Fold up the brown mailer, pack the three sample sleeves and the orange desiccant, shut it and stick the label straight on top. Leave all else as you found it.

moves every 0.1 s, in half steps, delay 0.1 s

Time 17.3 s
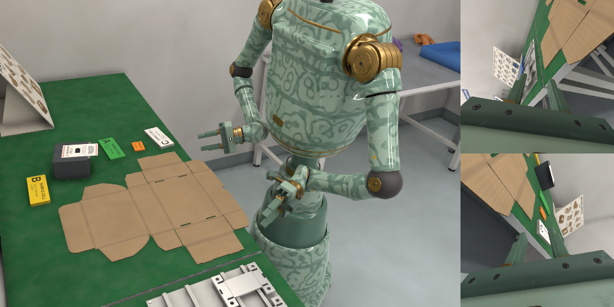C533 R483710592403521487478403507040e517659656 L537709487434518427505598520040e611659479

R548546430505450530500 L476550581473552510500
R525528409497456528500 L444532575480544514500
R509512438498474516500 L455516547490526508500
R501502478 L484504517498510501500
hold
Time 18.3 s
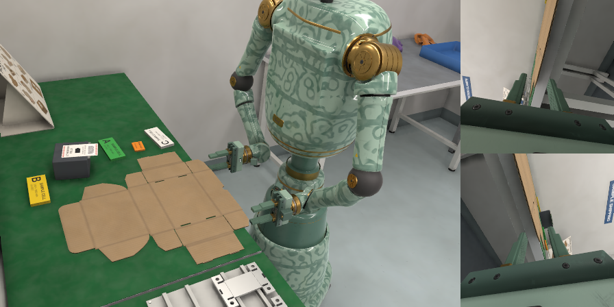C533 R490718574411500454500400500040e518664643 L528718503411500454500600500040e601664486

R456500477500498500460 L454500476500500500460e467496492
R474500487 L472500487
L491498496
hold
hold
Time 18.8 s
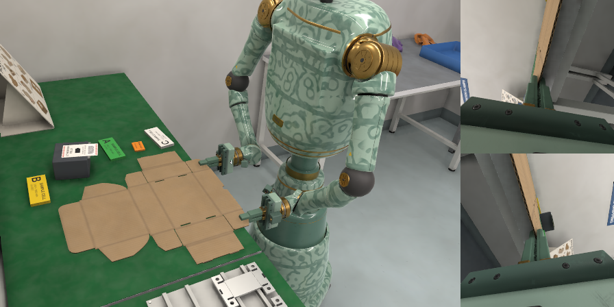C533 R482719571411500453500400500002e514664640 L520718499411500454500600500002e595664485

R500500500
L500500500
R496498501 L500500502500498500500
R492498500501498496500 L499500504503496497500
R492492500511498480500e461476523 L498492501511496480500
R494484499522500462500e442460541 L499484498520498460500
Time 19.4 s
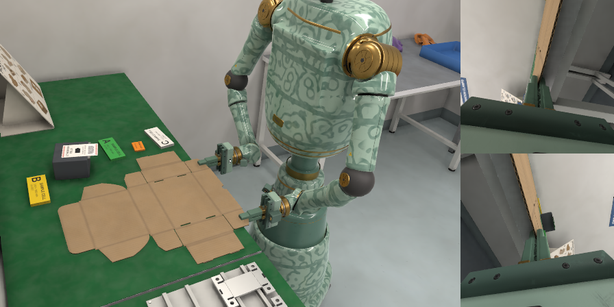C533 R481719571412501453499400499002e513663640 L520718499412501453501600501002e595664485

R496480499526500453500e440454543 L499480496525500451500
R494480499527500451500e444454535 L497482495525500449500
R490482498527500449500e448454526 L496484493527500449500
R488482497527500449500e451456517 L494484492527500449500
R488484497527500451500e451456508 L494486492525500449500
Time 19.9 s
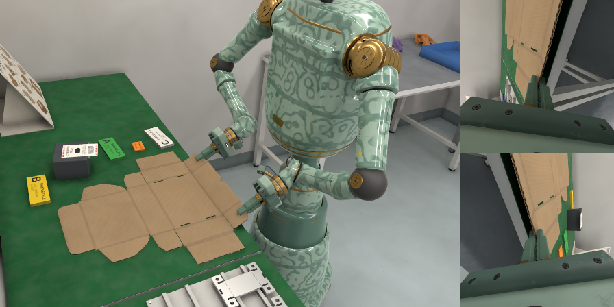C533 R480713570425552460454415475002e498651650 L518713498425552459546585525002e596653468

R492486500527498451500e453458499 L496486493527500449500
R495488503527498449500e454460493 L500488494527500449500
R503490505527500449500e458462487 L505490495527500449500e462462470
R508492508527500449500 L511490499527500449500e459462473
R509496513527498449500 L515492500525500449500
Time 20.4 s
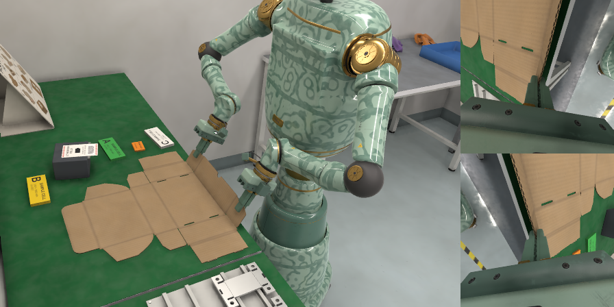C533 R479709569458588478422453459002e485641649 L518709498458588478578547542002e588644459

R511498513529498450500 L515496500526500447500
R513502514529498450500 L513498497526498447500
R513504516529498450500 L513500497526498447500
R513508516530500448500 L513502497524498446500
R513510516530500448500 L515504498524498446500
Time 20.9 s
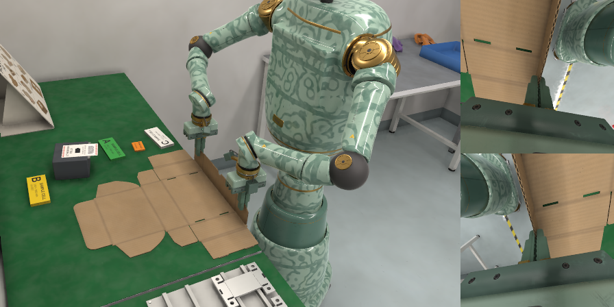C533 R482707570503600501412504453002e477633640 L521708500503600503588496547002e577637456

R512512517531500450500 L515506498524500446500
R507514514531500452500 L512508495521500448500
R501516513531498452500 L506510491521500448500
R494518509530498454500 L499512487519500449500
R488518505529498458500 L494512484518502453500
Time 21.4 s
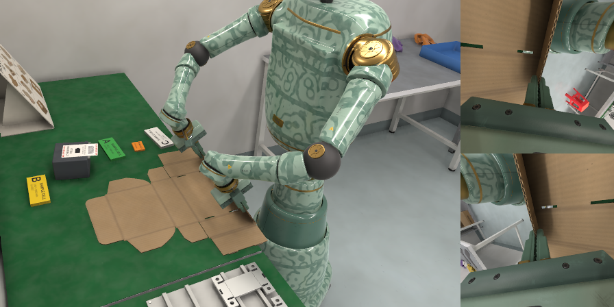C533 R485709571550583524427555460002e474633624 L522710502548583528574444539002e562636463

R490514506521498474500 L496506484510502469500
R494508509 L501502488
R501502513498496518500 L508498492488502514500
R506498516487496536500 L515494498480504532500
R510496519481496545500 L519490499473504541500
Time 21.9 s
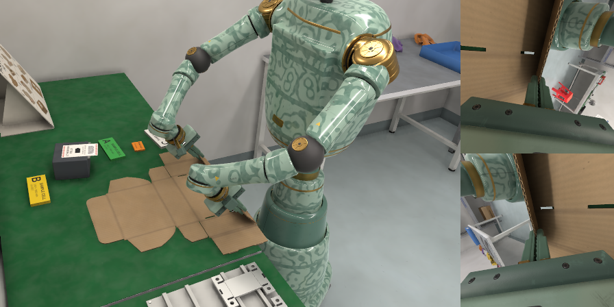C533 R484710571557577528432564463002e476635613 L522710501555577532568436536002e553637471

R512496519478498546500 L520490501473502543500
R512496519478500548500 L522494501472502545500
R514498520475500549500 L522496501472500547500
R516500518475500549500 L524498502472500547500
R516502518476500548500 L524500502472500547500
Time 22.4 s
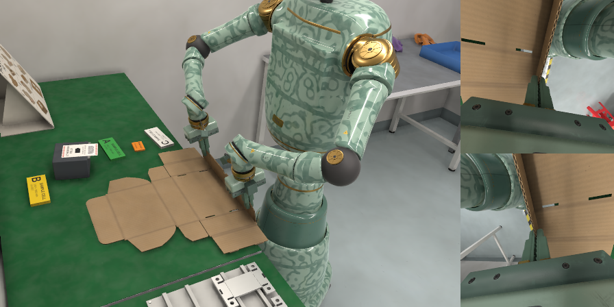C533 R488708573515599508413517453002e475632636 L526708504515598509587483547002e572635457

R505502512479482536500 L513500497479518536500
R490502500492450516500 L494500490488550516500
R478502490500430506500 L479500484493570502500
R475502484505424503500 L471500485495576497500
R476502480505422505500 L471500491492580498500
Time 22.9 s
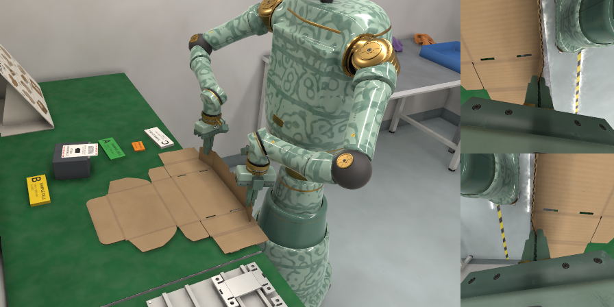C533 R489707573495600497431494427002e477632642 L526707504494600498598506518002e578635455

R483502479505420505500 L474500498492580498500
R485502476505422505500 L473500501492578498500
R490502475505422505500 L474500506492578498500
R497504472503422505500 L475500510492580498500
R500502473505422503500 L480500516494580499500
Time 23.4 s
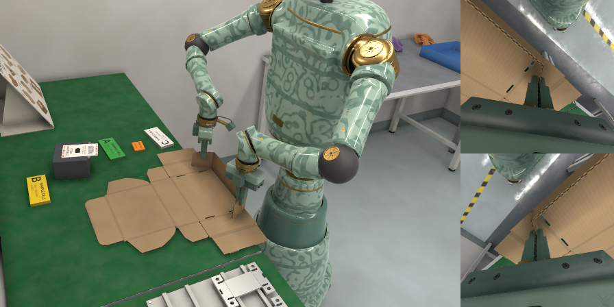C533 R485707566494600497499496400002e474630635 L518707505494600497584503446002e570633456

R505502472505422503500 L483500518494578500500
R511504474503422503500 L486500521494576500500
R516504475503422503500 L488500524494576499500
R520504478503422503500 L491500527494578499500
R517504482502440500500 L496500524496560499500
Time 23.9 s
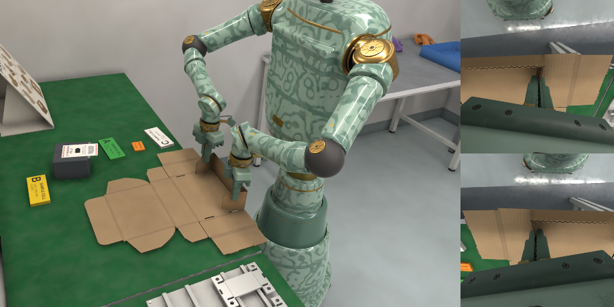C533 R488707559494600497573503432002e472629627 L514707511494600497516498401002e562632460

R509504488500474500500 L499500512498526500500
R500494498498510501522 L500492500499490504522e509504498
R494480507491544504500 L504476491500456510500
R492470517488564507500 L512466484500436515500
R494466523486568507500 L517464482502430515500
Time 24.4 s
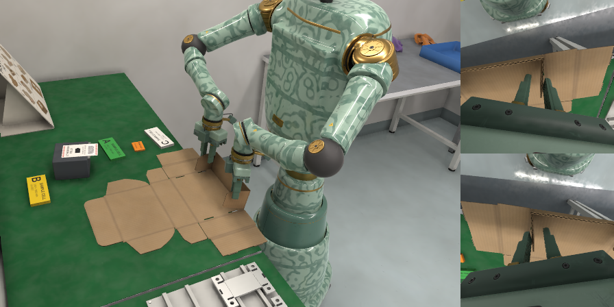C533 R489704559491599494572503430024e472628626 L514704512490599495518497402024e562632460

R498464526486568505500 L521466483502432515500
R501466529484568504500 L524466485504432516500
R497480536474560506512 L532480481508440525512
R492500549458546512500 L539502468512454542500
R489512559449536516500 L545514460516464553500
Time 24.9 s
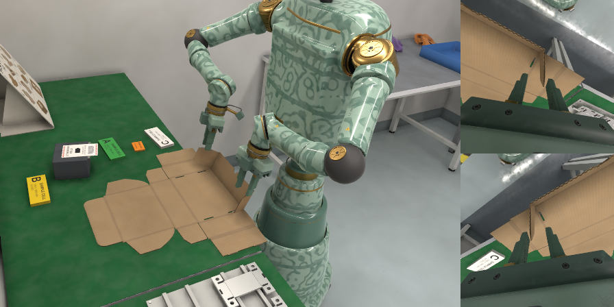C533 R487697568479596483520487403036e473627639 L521697506474596491571512430036e573631454

R489516561444534519500 L546516458517468558500
R487516561442534518500 L544516455517468558500
R487516561444532519500 L544516455515468557500
R488522557444532519500 L541522461515470557500
R494528550443532521500 L536528470515470557500
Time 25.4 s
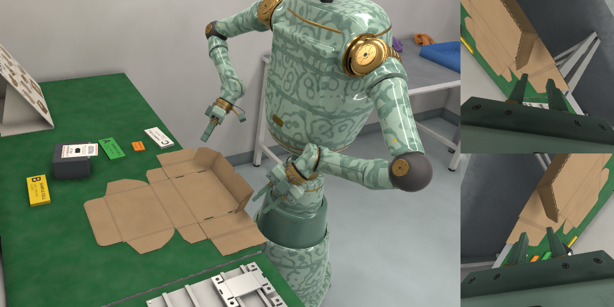C533 R484701585452572449496441420036e490627671 L533701493432572487570559459036e609630449

R501532537443532521500 L532532481515468557500
R505534522444532519500 L521534491514468559500e524562551
R507538512444532519500e557580471 L513538499514468559500
R511542505444532519500e565592452 L509542506515468557500
R512542501444534519500 L508544510517468558500
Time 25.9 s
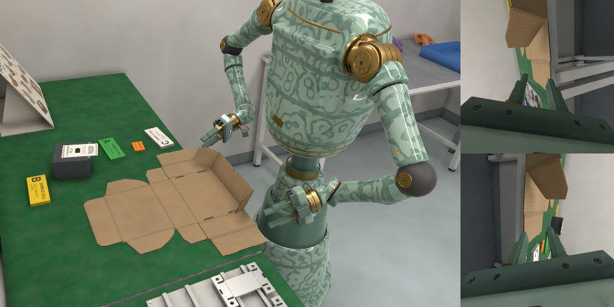C533 R484710592425530440492407464036e506640674 L539710490409529470534593487036e621643461

R512544501444534519500 L505544512517466558500
R512536501457526514500 L506534510512474544500
R510518500482514508500 L504518507505488520500
hold
hold
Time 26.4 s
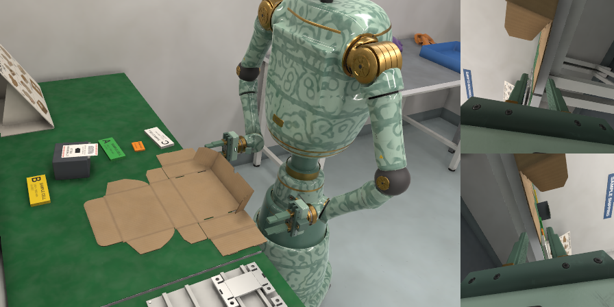C533 R486718592412499452500400500036e524660659 L541718492412499453499600500036e619661485

hold
R485500492 L486500490
R471500483 L469500482
R464502479 L464500479
R464500479 L466500479
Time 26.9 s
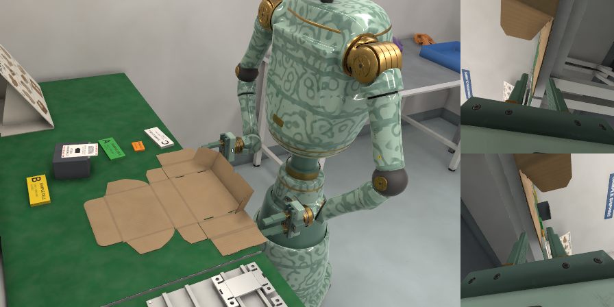C533 R482718590412500453500400500036e523660658 L536718489412500453500600500036e617661485

R468500480 L466500479
R469500482500500500464 L467500482500500500464
R482500489 L482500489
L495498497
hold
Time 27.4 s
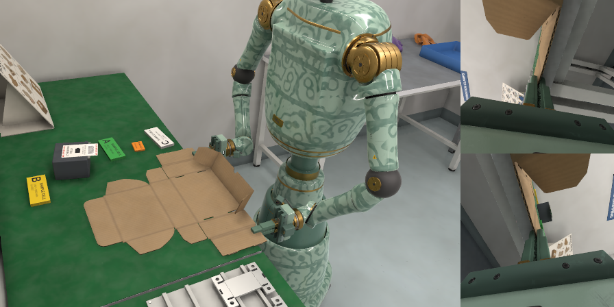C533 R475719585412500453500400500002e520661654 L529718485412500453500600500002e612661483

R502498500
hold
R500496500500500498500 L500498500501498496500
R498478500506500485500 L500480500508498484500
R498460501513500472500e459456556 L500460500515498471500e526458438
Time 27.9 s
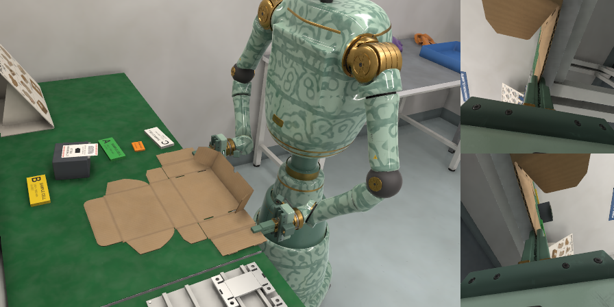C533 R475718585412503453497400499002e519660655 L529718485412503453502600501002e612661482

R496450501518500467500 L498452500516500467500
R492448498518498467500 L495450497517500465500
R488448497518498467500 L491450494519500466500
R486450497519498466500 L490452491519500466500
R483454496519498466500 L486454490519500466500
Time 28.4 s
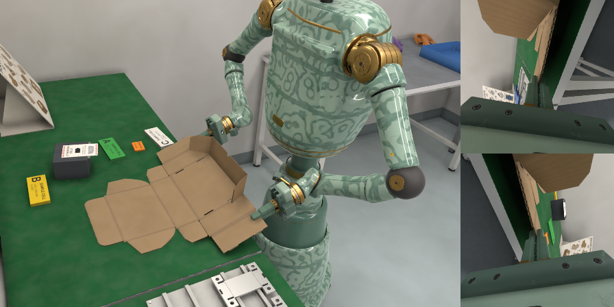C533 R473704585418538457466408482002e509647668 L527704484419538455533593518002e618649467

R479460493517498465500 L483458487519502466500
R475462492517498465500e452460501 L479462484519502464500e471466460
R473464491519498466500e448460493 L477464484519502464500e462470464
R475466492519498464500 L479466484519500464500e460472469
R477468492519498464500 L481468485519500464500
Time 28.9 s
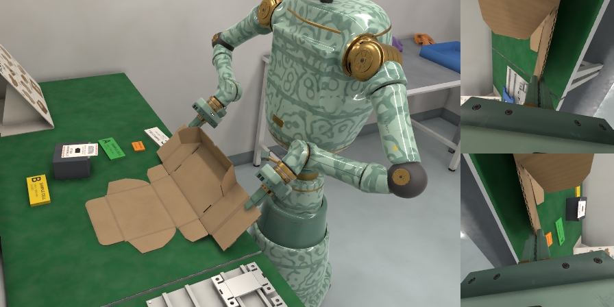C533 R468693582436569466439428467002e498637670 L522693482437569465561572533002e613641457

R475470492520498460500 L480470483520500460500
R473470491523500456500 L478470480524500454500
R469472490526500455500 L475472477524500452500
R466476489526500453500 L473476477524498452500
R466480489526500455500 L471480476522498452500
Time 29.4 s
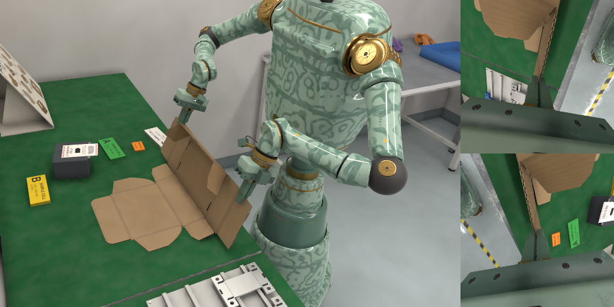C533 R462685578469593483418464455002e485630661 L516685479468593484583536544002e597636452

R466484489526500455500 L471482476522498454500
R473490493526502455500 L480490481522498452500
R484496500528502455500 L491496485522498452500
R496504507527502457500 L504502491520498453500
R503512511527500457500 L512510495520498453500
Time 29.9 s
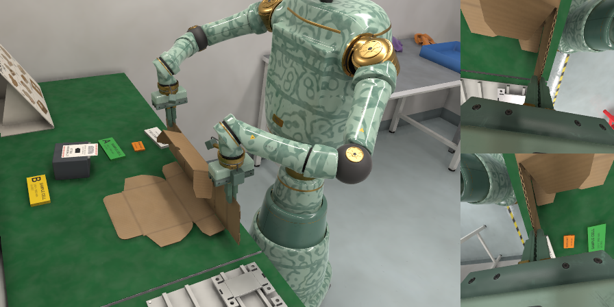C533 R457682575512599505413513452002e473625643 L510682477511599507588487546002e576629452

R507520514529500458500 L515518498520498453500
R505526514529500458500 L514524495518498453500
R494532509528500464500 L502530490517500457500
R483538502524500469500 L490536483514500462500
R481534501520498476500 L490532481509500471500
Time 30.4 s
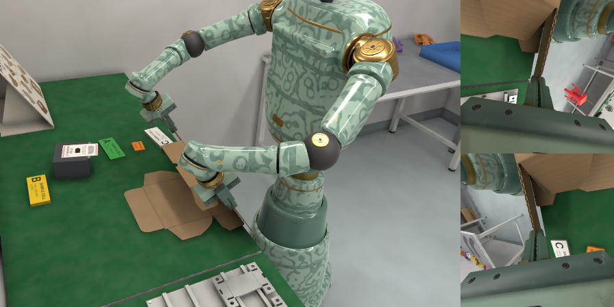C533 R459688576550583524427555460002e470625624 L512689478548583529574444538002e558627459

R488518505515498489500 L497516487502502484500
hold
R499502512505496503500
hold
hold
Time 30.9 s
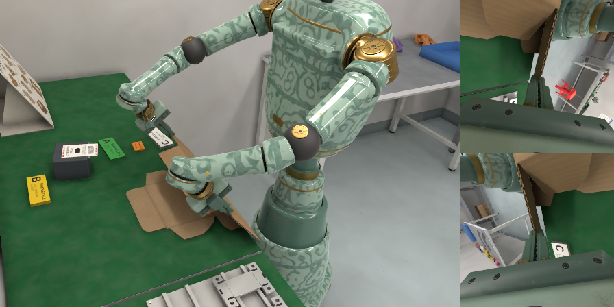C533 R457692575557577527433564462002e472626610 L510691477555577532568436536002e548627468

R501488513500498515500 L512488495487502509500
R508472516493498529500 L519472499480502524500
R512464517485498535500 L520464501478502532500
R501468511482500539500 L510468494477502535500
R487472503479502542500 L495474488476500539500
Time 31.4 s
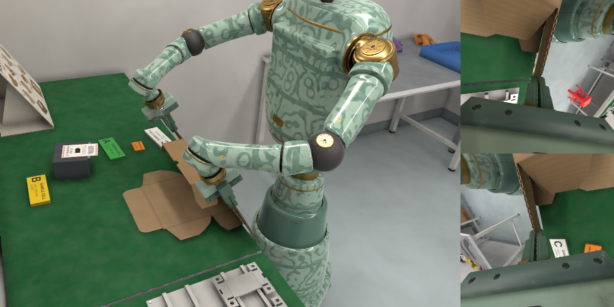C533 R459686576539590520421544457002e470624626 L512685478538590522579456542002e560626458

R482480500479502544500 L489484485475500541500e559514478
R484488500477502544500 L493490486475500543500
R493494504476502546500e527518566 L502496492474498545500
R501500511476502546500 L509502496474498545500
R513508516474502545500 L520508503475500543500
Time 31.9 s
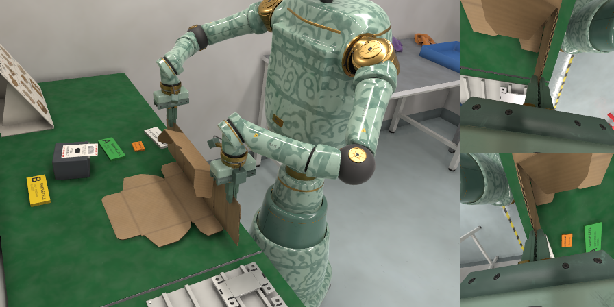C533 R457682576498600499412498452002e473625645 L511682477498600499588502547002e577629451

R522514520474500545500 L529514507474500545500
R524518520474502545500 L533520510476498546500
R524522520474502545500 L531524508476498546500
R522526518474502545500 L527528507476500546500
R518530517475502543500 L525530506477500544500
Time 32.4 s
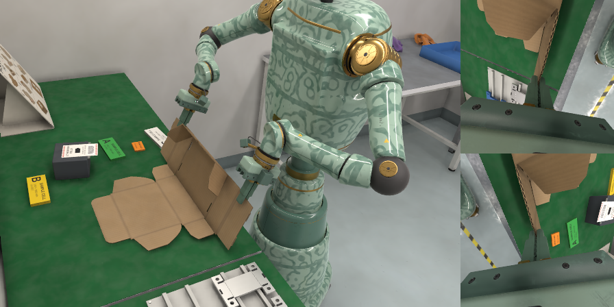C533 R464687579458588478423452458002e485631662 L518687480458588477577548542002e599636452

R517532516477500542500 L523532506478500540500
R515532516480500538500 L521534505480500538500
R517534516481502536500 L523536506481498536500
R518536517481502536500 L525536506481498536500
R518540517481502536500 L525540506479498536500
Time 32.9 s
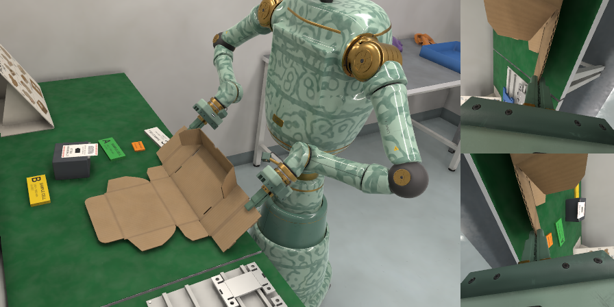C533 R469695582433565463443424470002e499637671 L523695483432564464557576531002e614642458

R518542517483502537500 L523544506479498536500
R515546514482502539500e541544483 L519546505479498536500
R511550513483504537500e540548473 L518548502479498534500
R509552513483504537500e542552463 L514552501479498534500
R508552510483504537500 L512552501479498534500
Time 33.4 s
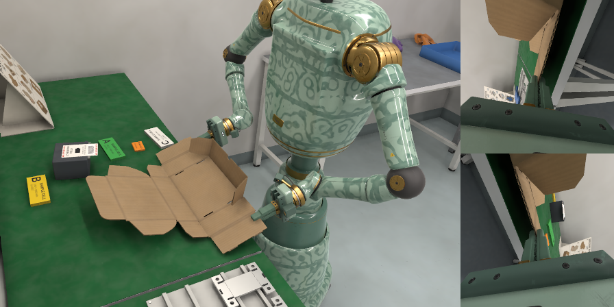C533 R474707585417531453472405486002e510648668 L528707486416531456527595515002e619651469

R504552507481504536500 L509550498481496534500
R502544507484504531528 L507544498484496531528
R500524506492504516500 L505526497490496516500
hold
R502500500
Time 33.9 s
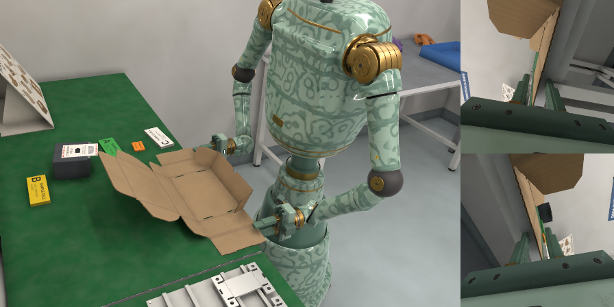C533 R476718586412500452500400501030e520660656 L530718486412500453500600500030e614662484

R513500505 L513500507
R546500524 L545500526e523498506
R561492536501500494514 L564492532503500495514e541486494
R534470527508498475500 L542470515517504480500e547458450
R501450511515494456500 L512452495530506464500e541432411
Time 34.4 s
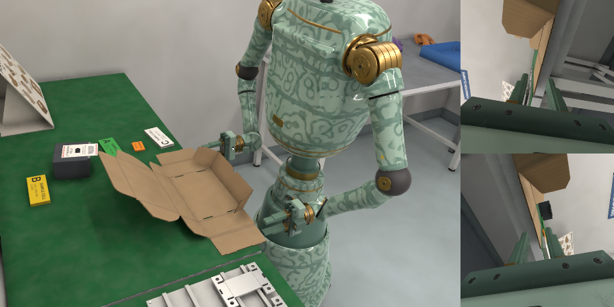C533 R485717592412505452495400499044e524659660 L539717491412505453505600503044e619660484

R484442500520490445500 L493442486536508453500
R480440497521488439500 L487440486539510450500
R472444487519488439500e420406538 L475444485539512450500
R463454474519488441500e420418513 L459452484539512452500
R454468462518488443500 L443466482536510453500
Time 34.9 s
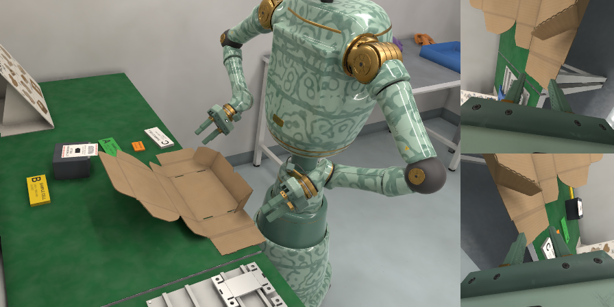C533 R480702591434557452445419479044e506636678 L535702487423557471548581534044e625639460

R448476454517490447500 L433476479533508457500
R446480452517490449500e426462457 L429480478533508459500
R444484453516490451500e425466444 L428482476533508459500
R440484452517492449500 L425482477533508457500
R438486450519492447500 L421486476534508455500
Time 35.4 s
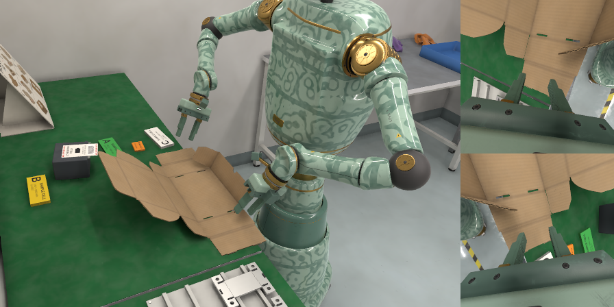C533 R465696578475588459417459463044e486623670 L517696482452588501577541549044e607628448

R437490447520490445500 L420490474534508453500
R439504446517492449500 L421502476533508459500
R445526449513494458500 L425526479527506467500
R451540455510494467500 L434538482521504474500
R472526472507496481500 L463524491512502484500
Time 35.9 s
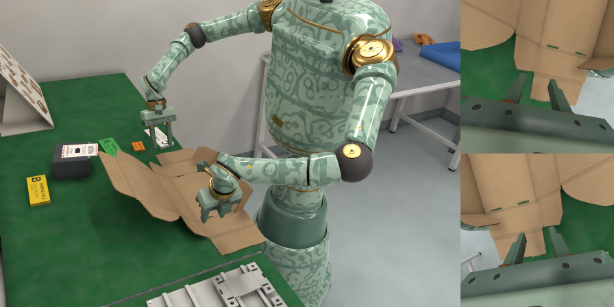C533 R449699564520594473412505453044e471622642 L496699476488594531588495548044e575627450

R494508492 L490508498
R503500503
R503500503500502502500
hold
R496504499500500500514 L496504499500500498514
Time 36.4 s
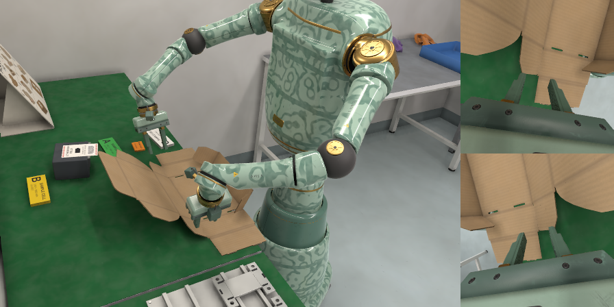C533 R446701562525593474412511453044e470625632 L493701475493594534588490547044e567629455

R482518491504500493500 L479518493504500493500
R471532483508502485500 L462530488507500487500
R482538481507500489500 L468538496505500489500
R499538487503500497500 L485538509
R510536492 L498536516
